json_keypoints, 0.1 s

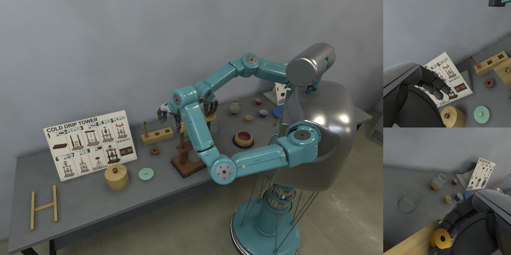R 472 -30 330, 0 0 -100, -25 -97 0, 29, tips 15 23 125, 21 68 126, 4 66 125. L 561 257 448, 0 0 -100, -90 43 0, 74, tips 15 -2 124, 21 -91 126, 4 -91 125. Base. Camera 223 960 1104, 25 -71 -65, -94 -35 2
{"right": {"points": [472.4, -30.1, 450.4, 478.5, -6.7, 330.3, 466.3, -54.2, 330.5], "thumb": [14.8, 23.3, 124.7], "index": [21.5, 68.1, 126.1], "middle": [3.8, 66.4, 125.2]}, "left": {"points": [562.0, 257.6, 567.6, 519.0, 277.5, 447.7, 603.9, 236.6, 447.5], "thumb": [15.0, -1.9, 124.3], "index": [21.2, -91.1, 125.7], "middle": [3.7, -91.0, 125.4]}, "base": [0.0, 0.0, 0.000]}

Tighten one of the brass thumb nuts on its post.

{"right": {"points": [472.3, -30.1, 450.4, 466.7, -2.1, 330.3, 478.2, -58.7, 330.5], "thumb": [14.8, 20.3, 124.7], "index": [21.5, 73.1, 125.1], "middle": [3.8, 72.3, 125.1]}, "left": {"points": [561.8, 257.2, 567.8, 518.7, 277.4, 448.0, 603.9, 236.3, 447.7], "thumb": [15.1, -1.6, 124.2], "index": [21.2, -90.9, 125.5], "middle": [3.8, -90.7, 125.4]}}
